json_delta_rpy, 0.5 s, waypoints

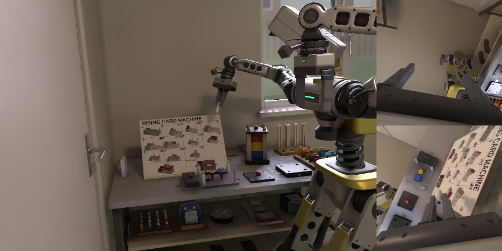R 331 -450 1099, 35 10 -93, 59 -79 14, 15. L 269 302 1179, 0 0 -100, 0 -100 0, 110. Base. Camera 683 1042 1293, -13 -97 -19, -99 14 -6

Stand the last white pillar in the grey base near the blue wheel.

{"right": {"position": {"x": -2.7, "y": 142.5, "z": -23.6}, "rotation": {"roll": 3.2, "pitch": 11.8, "yaw": 1.7}, "grip": 0.00}, "left": {"position": {"x": 0.1, "y": -0.1, "z": -0.1}}, "base": {"forward": 0.1, "left": 0.0, "turn_left": 0.0}}
